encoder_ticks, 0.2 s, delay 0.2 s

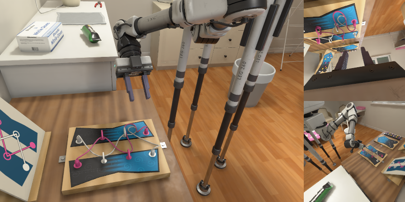R joints -43 118 99 135 102 108 31, 639 16 151, 39 67 -63, -87 50 -1, 40. Torso joints 593. Base. Camera 1027 369 505, -64 -50 -58, -65 76 6
1560,3390,3173,3585,3209,3282,2403,40,593,0,0,2048

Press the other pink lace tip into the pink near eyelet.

done
